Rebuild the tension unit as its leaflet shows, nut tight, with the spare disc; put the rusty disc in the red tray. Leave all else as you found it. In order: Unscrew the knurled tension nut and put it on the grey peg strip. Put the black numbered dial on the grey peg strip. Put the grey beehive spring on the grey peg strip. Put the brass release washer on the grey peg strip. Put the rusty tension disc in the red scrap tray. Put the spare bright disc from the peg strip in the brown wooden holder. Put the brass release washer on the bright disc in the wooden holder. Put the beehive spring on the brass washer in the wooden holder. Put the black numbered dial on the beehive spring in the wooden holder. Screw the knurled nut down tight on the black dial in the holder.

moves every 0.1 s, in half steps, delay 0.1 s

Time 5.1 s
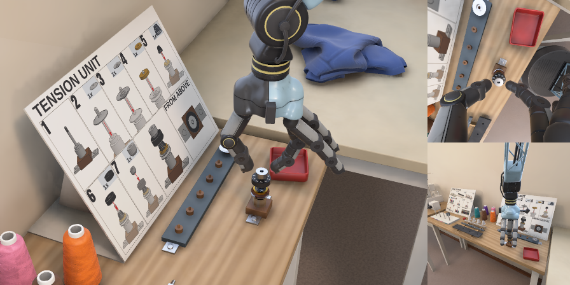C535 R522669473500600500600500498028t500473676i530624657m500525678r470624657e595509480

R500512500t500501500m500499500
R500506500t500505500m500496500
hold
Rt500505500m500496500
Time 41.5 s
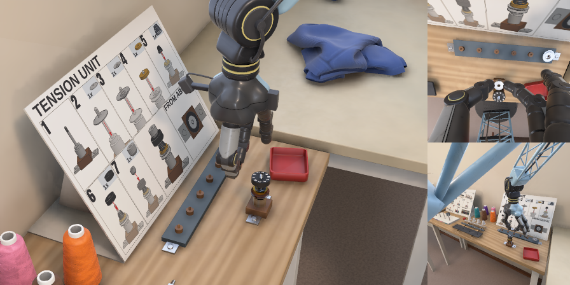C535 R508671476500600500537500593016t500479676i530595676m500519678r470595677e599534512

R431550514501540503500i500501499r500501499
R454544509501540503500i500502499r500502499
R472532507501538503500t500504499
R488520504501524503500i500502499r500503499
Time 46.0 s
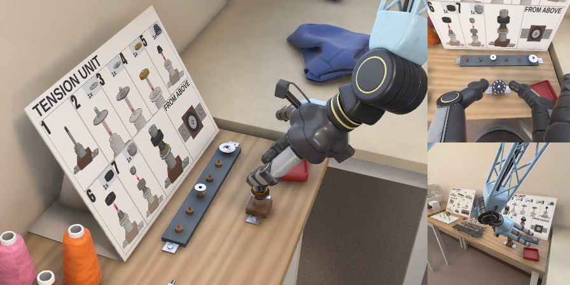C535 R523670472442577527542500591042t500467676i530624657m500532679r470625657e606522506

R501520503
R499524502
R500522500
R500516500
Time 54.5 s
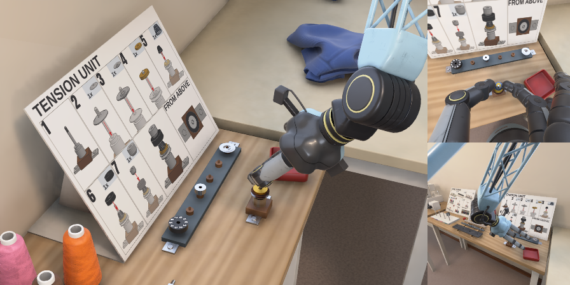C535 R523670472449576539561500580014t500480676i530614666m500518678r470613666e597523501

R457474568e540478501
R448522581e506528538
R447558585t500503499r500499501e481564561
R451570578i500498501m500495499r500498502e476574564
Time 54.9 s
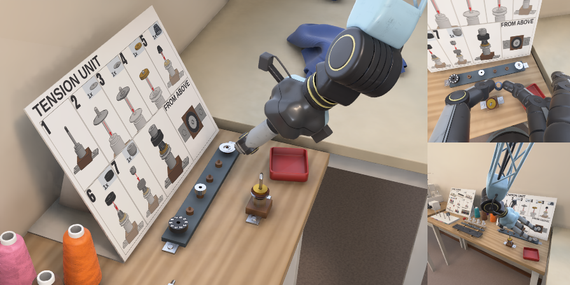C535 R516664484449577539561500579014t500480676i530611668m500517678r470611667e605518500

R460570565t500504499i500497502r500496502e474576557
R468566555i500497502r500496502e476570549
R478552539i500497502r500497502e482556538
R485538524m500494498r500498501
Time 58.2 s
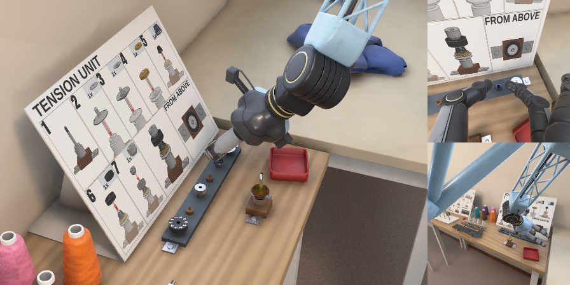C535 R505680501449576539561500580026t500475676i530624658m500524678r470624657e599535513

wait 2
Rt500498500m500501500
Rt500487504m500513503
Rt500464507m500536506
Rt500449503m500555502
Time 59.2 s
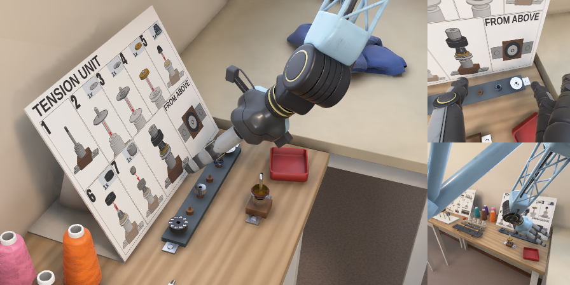C535 R505680501449576539561500580147t500416679i530624657m500586680r470624657e600534513

hold
R501498498499502497500t500500499m500499500
R504498495496510494500t500505499m500495500
R504498489493520491500t500508499m500491500e483488477
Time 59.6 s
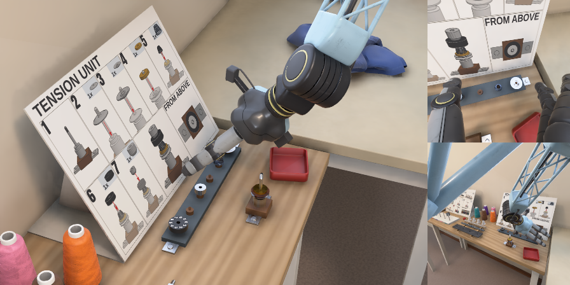C535 R505680501449577539561500579152t500408677i530624657m500590678r470624657e599534512

R507498481489530488500t500510499m500490499e475486470
R510496478486536485500t500510500m500490500
R514494473484540484500t500509500m500490500
R515496469482544485500t500507500m500490500
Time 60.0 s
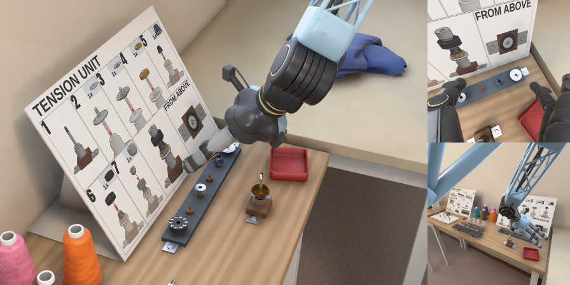C535 R507679498463583541575501566134t500420676i530624657m500577678r470624657e595531507

R515498469479546486500t500506500m500489500e481500487
R515496469479548488500t500506500m500489500e488508498
R515496469476550490500t500507499m500489500
R516498472475552491500t500508499m500489500
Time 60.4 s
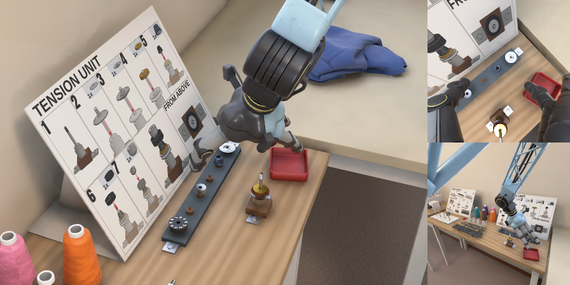C535 R511679492483591538592501539113t500428676i530624657m500564678r470624657e591530503

R516498472477554494500t500508500m500489500
R518498472476554496500t500508500m500489499
R516498472477554498500t500509500m500488494
R518498472477556500500t500509500m500488489
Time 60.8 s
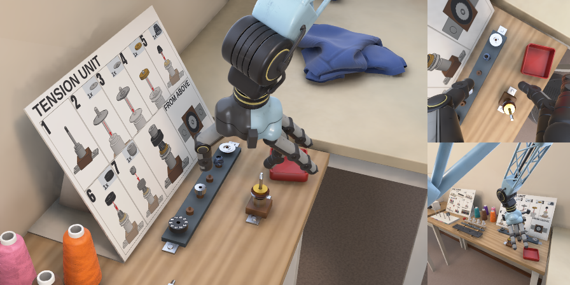C535 R514678485498597526600501503091t500436676i530624657m500551678r470624657e591532505

R518498472478556503500t500510500m500489486e520508522
R518498472482556504500t500509500m500491488e522504521
R520500473483556507500t500509497m500491493e521496512
R520500473485558507500t500510492m500490497
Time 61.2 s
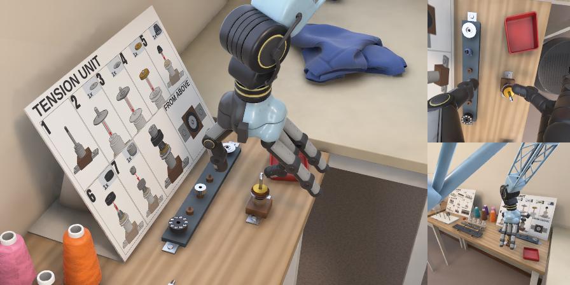C535 R518678479504599511593501464065t500447676i530624657m500535663r470624657e595533508

R517498476487558508500t500511487m500494499
R514498479489554507500t500511485m500495500
R509498486492546504500t500510489m500496500
R507500492495534502500t500508494
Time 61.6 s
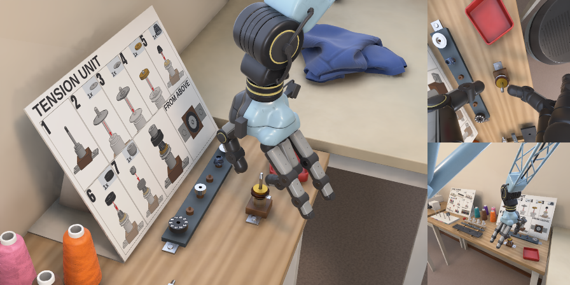C535 R521678474501600502571501429042t500461664i530624657m500526660r470624657e598529507

R503500497497518501500t500507498
R501500498500506500500t500506500
Rt500505501
Rt500503500i500499501m500498499r500500501
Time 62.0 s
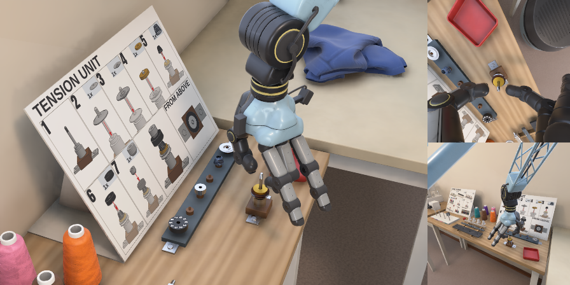C535 R522677473500600500558500419030t500470657i530624657m500523660r470624657e598527506

R500502500t500501500i500501500m500499500r500501500
R500512500
R501520498t500501500i500496503m500498499r500497503
R501524498t500502500i500499501m500501500r500499500
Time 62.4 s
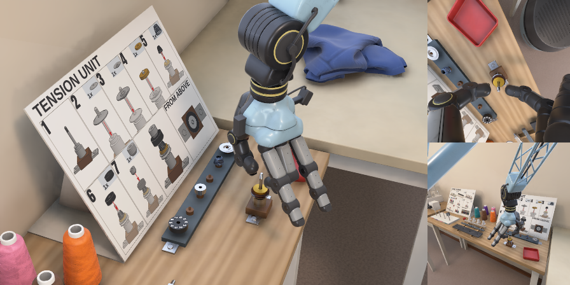C535 R522678473500600500559500419026t500473658i530625656m500522660r470625657e598528506

R500520500i500502498r500501499
R500514500r500503497
R500510500t500502500i500503497m500498500r500503497
Rt500505500m500495500r500503497
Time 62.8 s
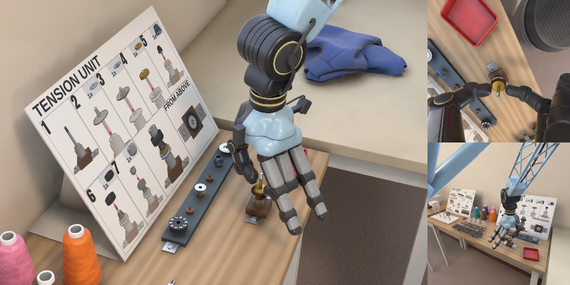C535 R522682473500600500559500419025t500474658i530622659m500523660r470621660e595530506

R500504500
Rt500504500m500496500
Rt500499500m500499500
Rt500500499i500501499m500497499r500501499
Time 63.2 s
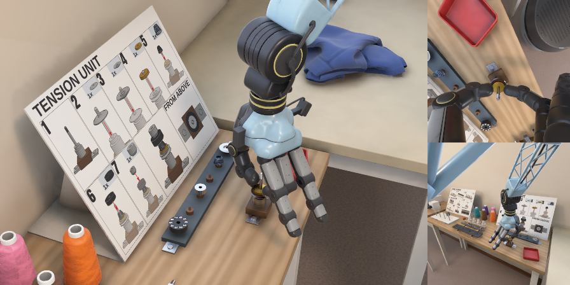C535 R522683472500600500559500419019t500478658i530622660m500519660r470621660e595530506

Ri500499501r500499501
Rt500502499i500498502r500498502
Ri500498502r500498501
R500496500i500498502r500498501
R500486500i500498502r500498501
R500472500r500495504
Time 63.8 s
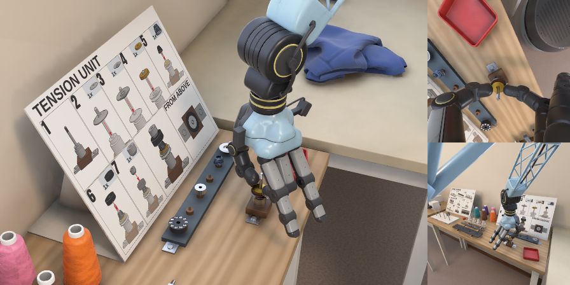C535 R522683472500600500559500419018t500477658i530618663m500518660r470617663e595530506

R500452500
R498438499m500497499r500495503e533472497
R486438497i500501499r500499501
R468460495r500499500
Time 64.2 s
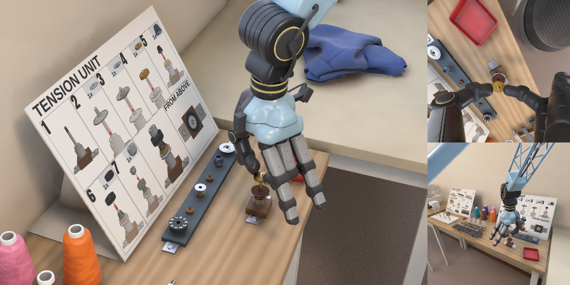C535 R522674472500600500559500419018t500477658i530616665m500519660r470612667e600525505

R442504490
R422542486
R412562484
R412560484
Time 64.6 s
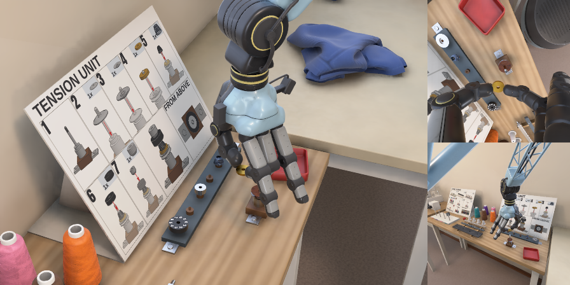C535 R512673471500600500559500419018t500477658i530614666m500519660r470611667e594530505

R421550485
R430542488
R446528492
R464516494
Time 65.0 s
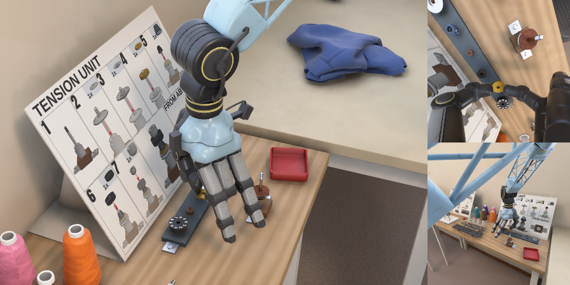C535 R497683468501600500559499419018t500477658i530613666m500519660r470611667e579543504

R484508497
R496506499
hold
hold
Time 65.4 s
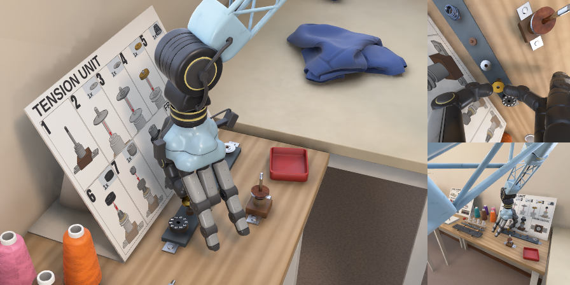C535 R491687467501600500559500419018t500477658i530613666m500519660r470611667e575546502

hold
R500500500
R501502498
R501504498
R501504498
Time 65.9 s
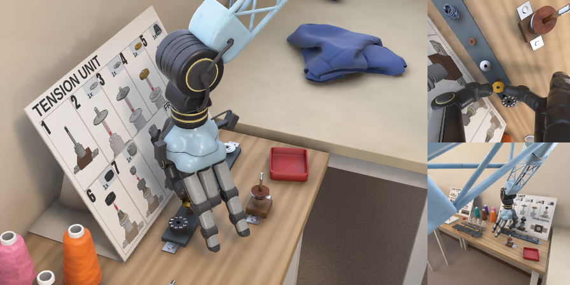C535 R491687467500600500559500419018t500477658i530613666m500519660r470611667e575546502

R500506500
R500508500
R500508500
R500508500i500502498m500498499
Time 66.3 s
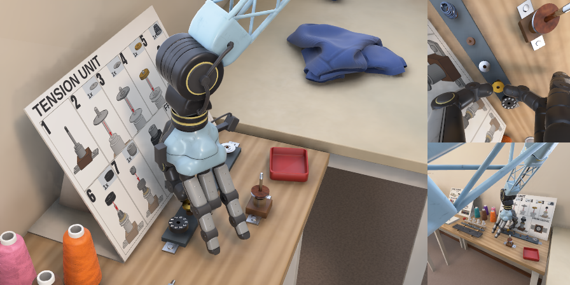C535 R491689467500600500559500419018t500477658i530613666m500519660r470611667e574547502

R500508500t500501500i500501499m500499500
R500508500t500499500i500501500m500501500
hold
Rt500498500m500502500
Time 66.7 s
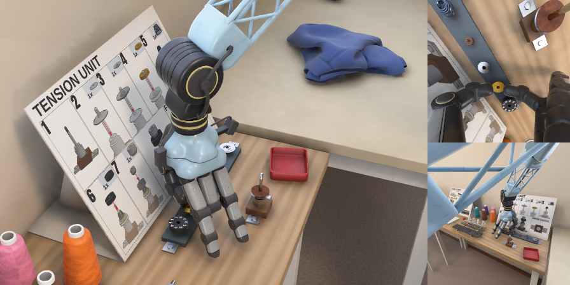C535 R491690467500600500559500419019t500477658i530612668m500519660r470611667e574548503

Rt500497500i500506495m500504500r500506496
Rt500498500i500509493r500510493
Rt500499500i500509493r500510492
Ri500506495r500507494
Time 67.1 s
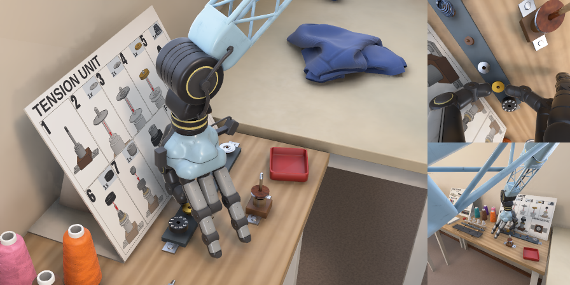C535 R491690467500600500559500419024t500475658i530619662m500522660r470618662e574548502

R502498501t500499500i500503497m500501500r500505496
R514490503t500497500i500502498m500503500
R528480505i500504496m500503500
R550470509
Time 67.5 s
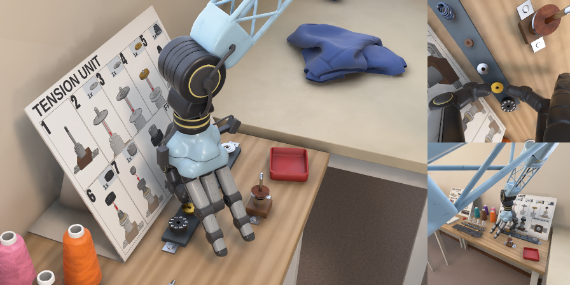C535 R492689467500600500559500419028t500473658i530621660m500524660r470625657e574547503

R570468512e556454515
R586466515i500503497e568448517
R593466518
R589472518
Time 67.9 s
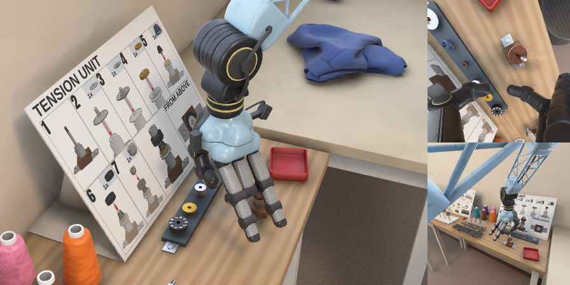C535 R507682470500600500559501419031t500472658i530621660m500526660r470624657e585538505

R576482514
R554490510i500503497
R534494506
R516498503
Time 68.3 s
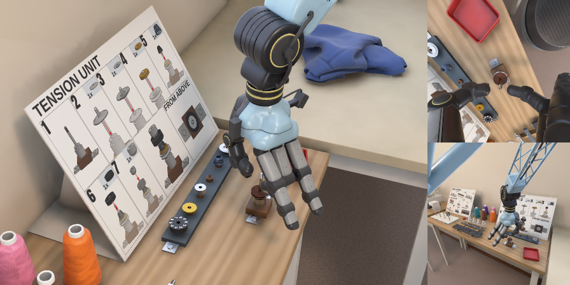C535 R521679472499600500559501419031t500472658i530620661m500526660r470624657e596528505

Ri500503497
hold
Ri500503497
R501500498i500503497
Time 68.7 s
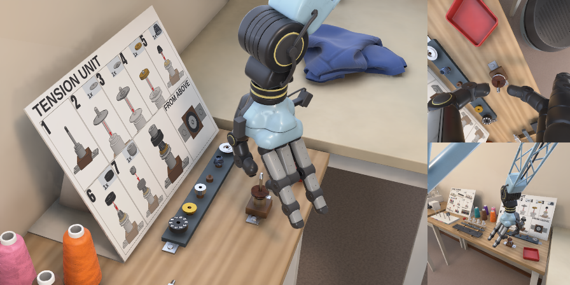C535 R522679473500600500559500419031t500472658i530618662m500526660r470624657e598528506

R500508500i500503497
R500518500
R500524500
R500522500
R500516500i500506495
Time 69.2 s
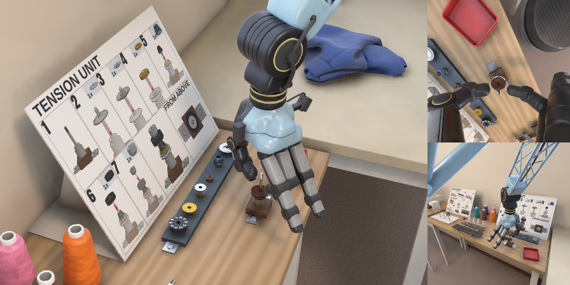C535 R522682472500600500559500419031t500472658i530616665m500526660r470624657e596529506

R500510500t500502500i500509492m500498500
R501506498t500505500m500495500
R501504498m500495500
R500502500t500504500m500496500
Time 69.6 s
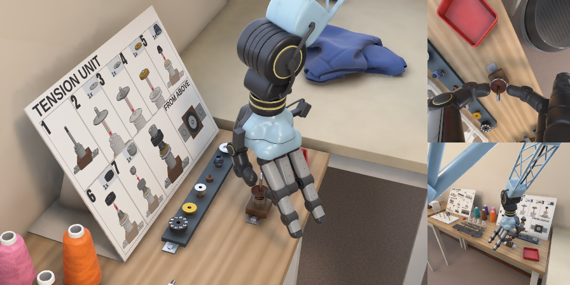C535 R522684472500600500559500419028t500473658i530619662m500524660r470624657e594531506

Rt500499500m500499499
Rt500500499i500502498m500496498r500496503
Ri500499501r500493506
Rt500502499i500497502m500496499r500493506
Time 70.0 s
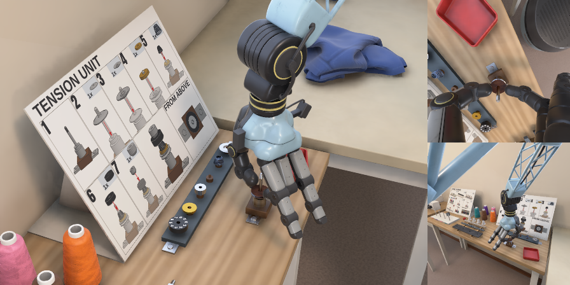C535 R522684472500600500559500419023t500475658i530619662m500521660r470623658e594531506

Ri500497502r500492506
R500498500i500497502r500493505
R500490500i500494504r500494504
R500480500t500503499i500494504r500494504
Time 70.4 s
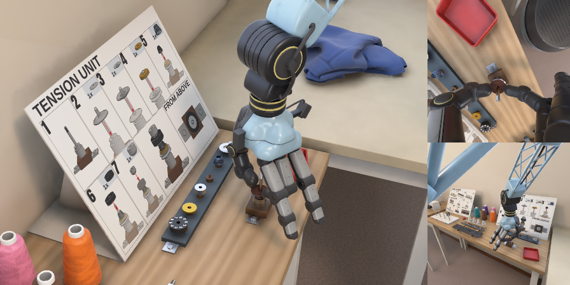C535 R522684472500600500559500419022t500475658i530615665m500521660r470614666e594531506

R500460500i500494504r500494504
R500444500i500495503m500496499r500495503
R504428506
R509428516e551466499
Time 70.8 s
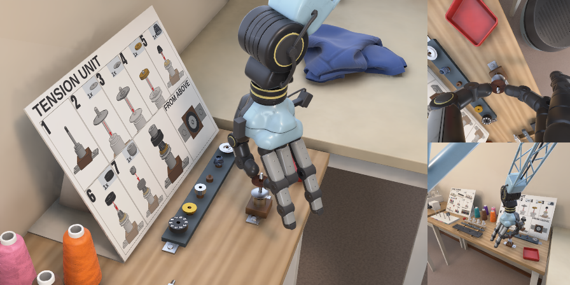C535 R522677472500600500559500419022t500475658i530608669m500521660r470607670e598526505

R522460541e552482516
R534504567
R541532582
R542540580
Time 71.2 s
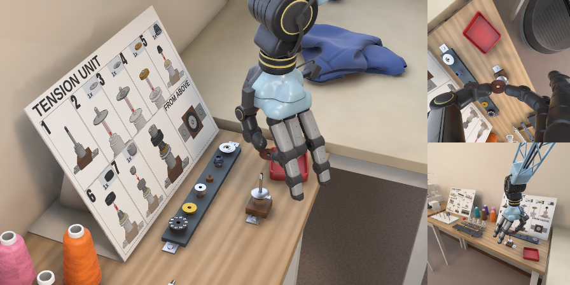C535 R526669480500600500559500419022t500475658i530607670m500521660r470606671e608522507

R541544576
R538550573
R531548564
R525542549
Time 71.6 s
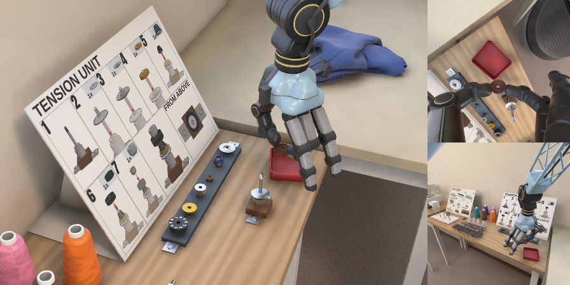C535 R534678496500600500559500419022t500475658i530607670m500521660r470606671e615527514

R517532531
R510522519
R504512508
hold
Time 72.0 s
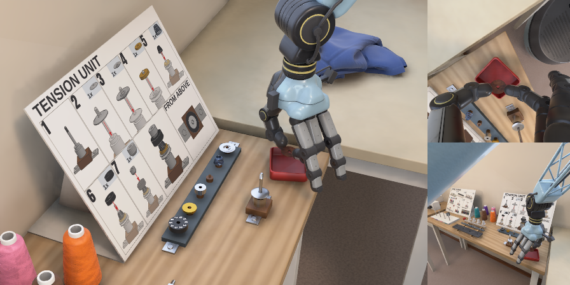C535 R539685503500600500559500419022t500475658i530607670m500521660r470606671e616531519

hold
hold
R502508501
R502516501
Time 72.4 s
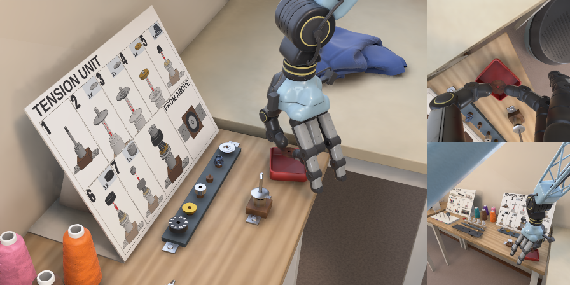C535 R539686504500600500559500419022t500475658i530607670m500521660r470606671e616531519

R500520500
R498518499t500502499i500499501m500497498e495514509
R500514500t500501500i500499500m500499500
R500510500t500499500i500500499m500501500
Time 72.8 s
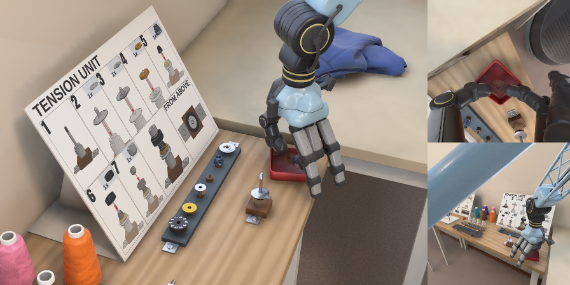C535 R539689504500600500559500419022t500475658i530606671m500521660r470606671e615533520

R500504500i500501499
Rt500498500m500502500
Rt500498500i500503499m500503500r500502499
Rt500498500i500509494m500504500r500510493
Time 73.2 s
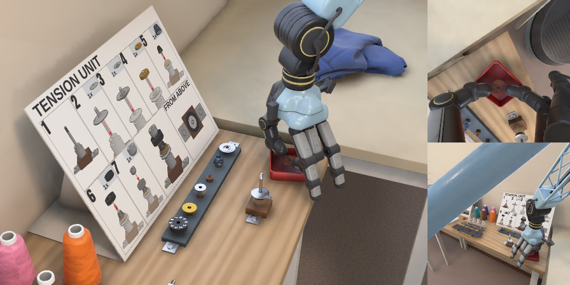C535 R539690504500600500559500419024t500474658i530607670m500522660r470606671e614534520

Ri500512492r500514490
Ri500512491r500514490
Ri500509493r500510493
Rr500505496
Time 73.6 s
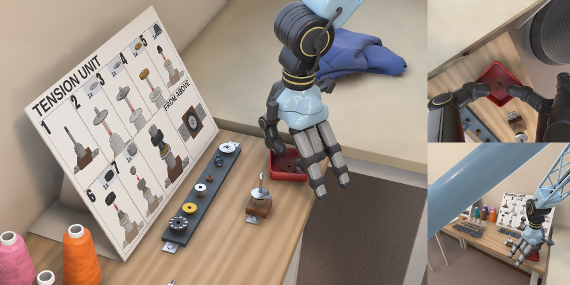C535 R539690504500600500559500419029t500473658i530620661m500525660r470621660e614534520

R498498499t500499500i500503497r500502498
R490486503i500502498
R478476507
R457470515500506500500r500503497
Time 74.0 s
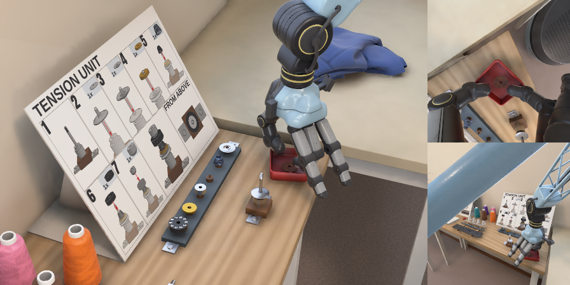C535 R538689504500600500559500419030t500472658i530624657m500525660r470622659e614534520

R433474521500512500500
R412484527500518500500
R405494530500520500500
R412500528500522500500
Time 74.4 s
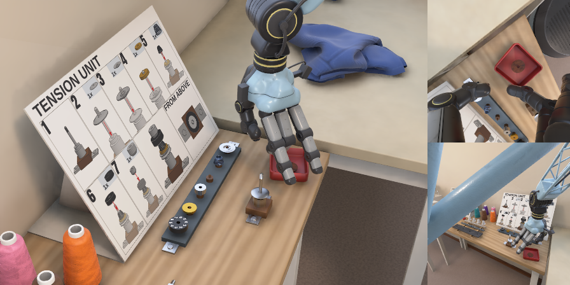C535 R523684509500600500551500414030t500472658i530624657m500525660r470622659e610536520

R426502525502522501500
R448504516501520503500
R467502510501516503500
R485500505
